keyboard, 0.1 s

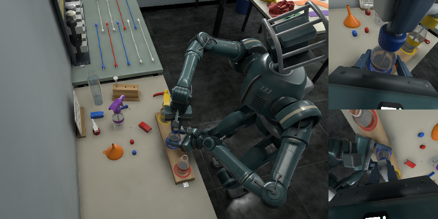R 92 904 637, 0 100 0, -100 0 -4, 20. L 86 1012 651, -76 48 44, 50 0 86, 66. Base. Camera 1087, 3 78 63, 100 -4 0

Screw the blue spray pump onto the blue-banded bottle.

R> a1 r1 x20
